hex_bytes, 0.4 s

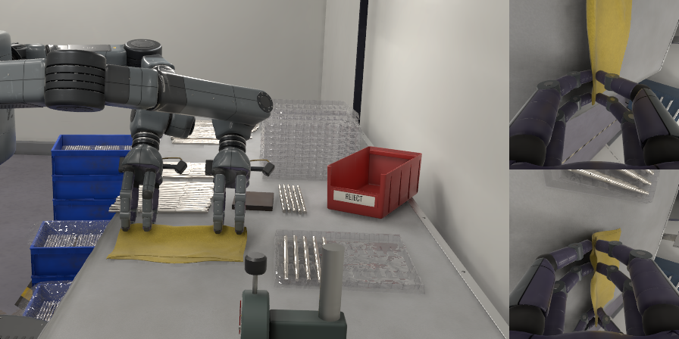R -38 490 1413, 0 77 -64, 0 -64 -77, 2, tips 22 -11 174, 22 10 174, -22 10 174, -22 -10 174. L -228 490 1411, 0 77 -64, 0 -64 -77, 0, tips 22 10 175, 22 -9 174, -22 -10 175, -22 11 175. Camera 521, 1 25 97, 100 -3 0

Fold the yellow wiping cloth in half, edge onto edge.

8047D9791800800801E6980078D81880088181D80088A8218007788207FF7D578A800800801E3780086C80F80076D82380076B81F80089C820
